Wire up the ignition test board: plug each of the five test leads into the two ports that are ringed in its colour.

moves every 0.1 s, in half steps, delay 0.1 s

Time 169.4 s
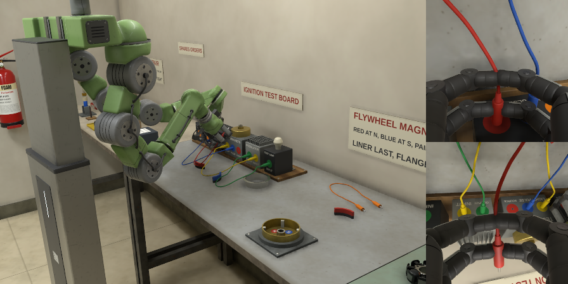C518 R503632669540575552435484574000t517495629i518504629m482511628r482491629e437625585 L490659733485596525449471581000t520504629i518496629m482491628r482511628e429605686

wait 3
Lm500534468
Lt499482483i500530472m500530475r500469475
Lt499496494i500512490m500514491r500485491
Lt499511501i500490500m500495501r500504501
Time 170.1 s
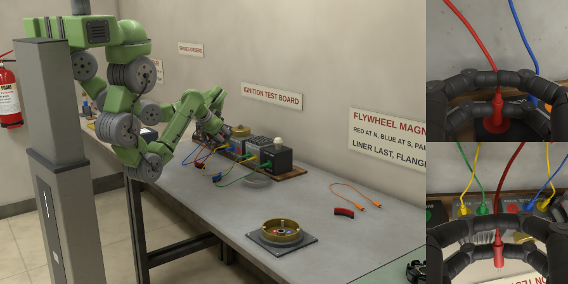C518 R503632669540575552435484574000t517495629i518504629m482511628r482491629e437625584 L490659733485596525449471581000t519504629i518496629m482491628r482511628e429605685

L500500500t500515503i500483502m500489502r500509502
Lt500515502i500481502m500488501r500510502
Lt500508501i500488502r500508502
Lt500501499i500497500m500497500r500503500
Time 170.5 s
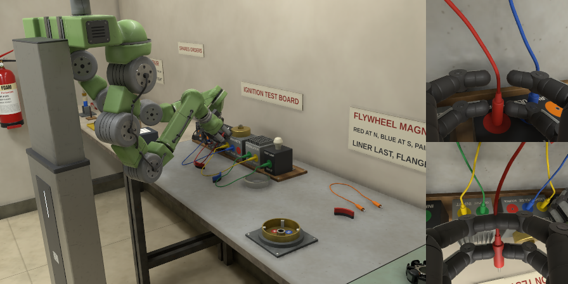C518 R503632669540575552435484574000t517495629i518504629m482511628r482491629e437625584 L490659733485596525449471581021t519519631i518483630m482482630r482518630e429605685

Lt500498500m500501500r500499500
L498496498
L500492500r500499500
L503480497500500502500
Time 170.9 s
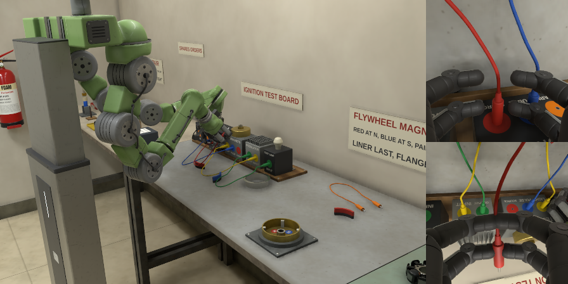C518 R503632669540575552435484574000t517495629i518504629m482511628r482491629e437625584 L490659733485596525449471581026t519520631i518479631m482479630r482521631e429605685

L502468491
R498500500 L499460486
R497502503498500502500 L495458485502500498500
R496512511496500511500 L482458492504504489500
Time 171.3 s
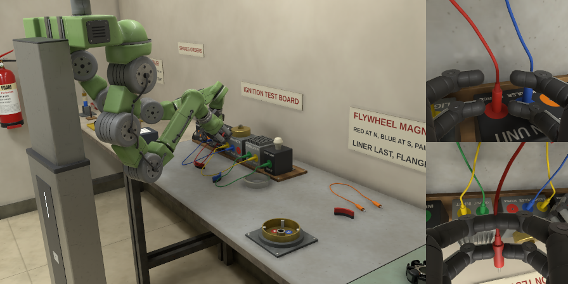C518 R503632669540575552435484574000t517495629i518504629m482511628r482491629e437625584 L491653731484596525449471581025t519520631i518479630m482480630r482520631e430603685

R497526525492500520500 L465460499506508478500
R496542540486500530500 L444462508509524474500
R494554550482500539500 L431464513515544472500
R493560555479500543500 L424464516524566477500
